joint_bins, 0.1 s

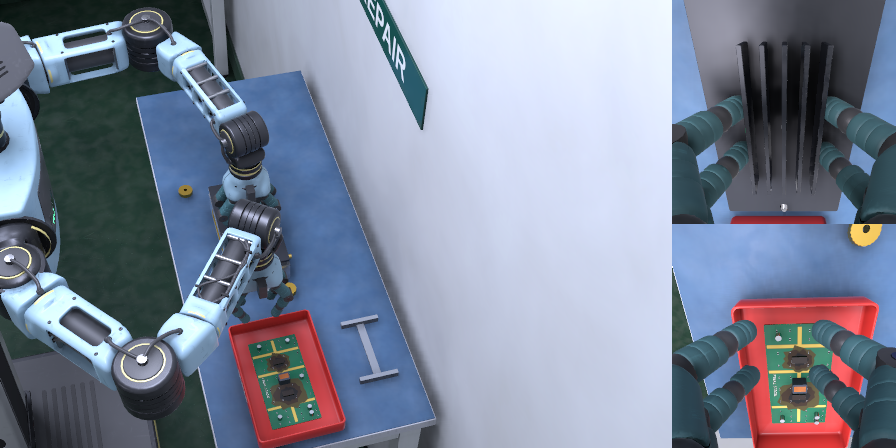R joints 94 60 -89 114 93 -93 54, 438 -229 899, 0 0 -100, 100 1 0, 36, tips 19 -26 131, 19 26 131, -19 26 131, -19 -26 131. L joints 92 13 -91 85 -88 89 72, 466 -9 876, -1 0 -100, 100 0 -1, 45, tips 19 31 130, 19 -31 131, -19 -30 131, -19 31 131. Torso joints 606. Base. Camera 254 -1244 2349, 19 61 -77, 96 -26 3

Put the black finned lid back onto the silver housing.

128 128 128 128 128 128 128 81 128 128 128 128 128 128 128 128 128 128 128 128 127 128 127 128 127 127 129 70 128 128 128 128 128 128 128 128 128 128 128 128 128 128 128 128
